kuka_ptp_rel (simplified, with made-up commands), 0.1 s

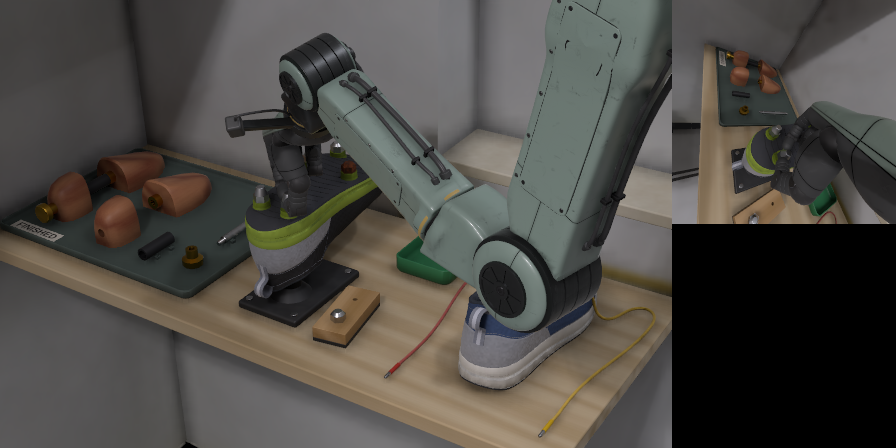R joints 17 7 109 -16 -83 25, 576 -192 960, 0 0 -100, 71 -70 0, 5, tips 23 37 129, 25 70 130, 8 54 75, -14 51 67. Torso joints 754. Camera -183 850 1647, 48 -73 -49, -85 -53 -4

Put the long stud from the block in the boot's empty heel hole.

PTP_REL {A1 -1.25, A2 0.74, A3 -0.98, A4 -3.17, A5 -1.85, A6 5.44}
GRIP(0.0)
